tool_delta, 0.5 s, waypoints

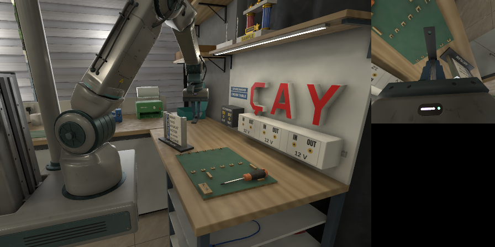R 48 175 824, 4 98 19, -98 0 21, 11. Base. Camera 1285, 0 25 97, 100 2 0

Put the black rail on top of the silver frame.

R393616512486499432489 B500500500
